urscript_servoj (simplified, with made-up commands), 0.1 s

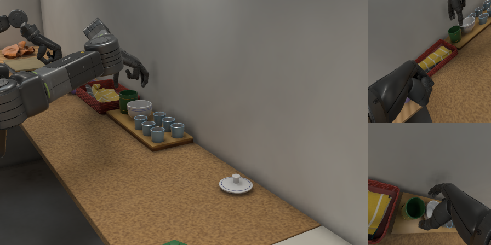R joints 111 -3 -93 58 -117 93 -85, 652 32 135, 3 5 -100, 82 -58 0, 79, tips 15 0 124, 24 94 125, 6 93 125, -10 40 66, -21 39 60. L joints 105 72 -79 95 100 -68 -1, 540 355 152, -5 -9 -99, -90 44 0, 0, tips 21 -44 81, 17 -48 125, 6 -43 74, -10 -40 66, -22 -39 60. Torso joints 168. Base. Camera -392 -1237 602, 68 65 -35, 69 -72 0
right: servoj([1.9315, -0.0525, -1.6173, 1.0106, -2.0452, 1.6248, -1.4757])
right: rq_move(45)
right: set_thumb([0.015, 0.000, 0.124])
right: set_index([0.024, 0.094, 0.125])
right: set_middle([0.006, 0.093, 0.125])
right: set_ring([-0.010, 0.040, 0.066])
right: set_little([-0.021, 0.039, 0.060])
left: servoj([1.8322, 1.2567, -1.3860, 1.6576, 1.7380, -1.1803, -0.0240])
left: rq_move(255)
left: set_thumb([0.021, -0.044, 0.081])
left: set_index([0.017, -0.048, 0.125])
left: set_middle([0.006, -0.043, 0.074])
left: set_ring([-0.010, -0.040, 0.066])
left: set_little([-0.022, -0.039, 0.060])
set_torso([0.168])
set_base([0.000, 0.000, 0.0000])

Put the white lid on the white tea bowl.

right: servoj([1.9340, -0.0223, -1.6201, 1.0503, -2.0414, 1.6407, -1.4657])
right: rq_move(62)
right: set_thumb([0.015, 0.005, 0.124])
right: set_index([0.024, 0.090, 0.125])
right: set_middle([0.006, 0.088, 0.125])
left: servoj([1.8328, 1.2564, -1.3859, 1.6588, 1.7370, -1.1808, -0.0223])
left: set_index([0.017, -0.048, 0.124])
left: set_little([-0.022, -0.039, 0.059])
set_base([0.000, 0.000, -0.0004])
